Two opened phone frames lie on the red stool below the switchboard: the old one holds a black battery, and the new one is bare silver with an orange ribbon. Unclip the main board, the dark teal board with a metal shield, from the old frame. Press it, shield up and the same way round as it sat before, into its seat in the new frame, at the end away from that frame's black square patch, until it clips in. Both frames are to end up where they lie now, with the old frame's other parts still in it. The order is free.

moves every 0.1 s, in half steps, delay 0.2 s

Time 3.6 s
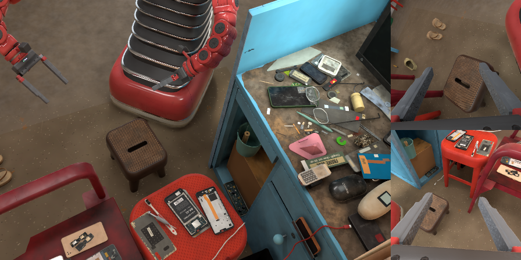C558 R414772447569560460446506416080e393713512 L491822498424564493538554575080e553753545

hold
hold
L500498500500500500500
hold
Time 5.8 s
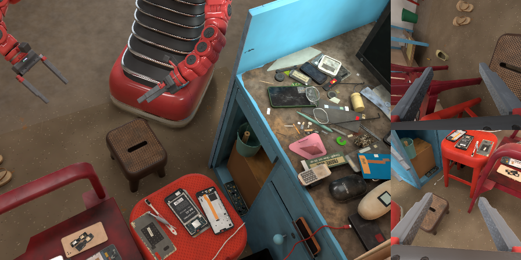C558 R414772447569560460446506416080e393713512 L480810469423556470532575558080e545754533

L561264244455424543500e458476402
L589246256457418550500e449468397
L614244281461416556500e446462396
L635252310466416560500e440454394
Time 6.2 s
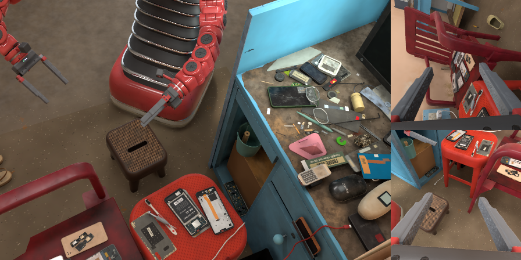C558 R414772447569560460446506416080e393713512 L484774419435524427491592538080e540751517

L650272341475418565500e438446393
L656298371482420570500e436436394
L651332399491424573500e432428397
L637366425499430574500
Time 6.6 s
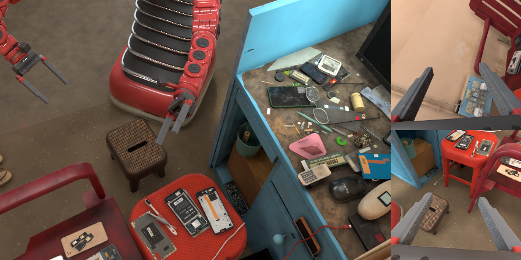C558 R414772447569560460446506416080e393713512 L505732384474490404449586505080e532743498

L619402445507438575500
L591432460514446573500
L564458470520456571500
L535478480523464566500
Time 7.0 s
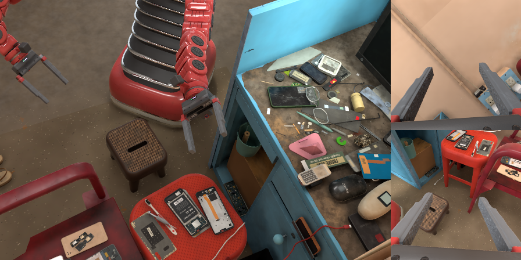C558 R414772447569560460446506416080e393713512 L530708367519487403421557477080e523730482

R501496503 L509488486525472560500
L487496493526478554500
L473498499526484547500
Re499498496 L467498503524490540500e475428463
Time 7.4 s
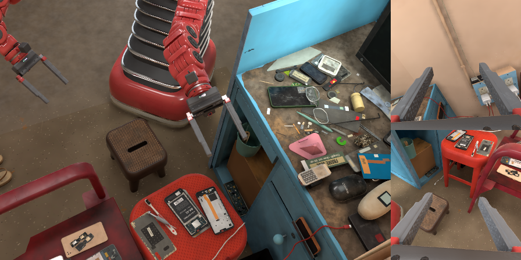C558 R414772447569560460446506416080e393713512 L538703363540507409412530464080e514716470

Re499500496 L464496504522494533500e482438468
Re499500497 L468498506518496526500e490450475
Re499498497 L472494507512498519500e490460481
Re499498496 L481492506509498512500e487472489
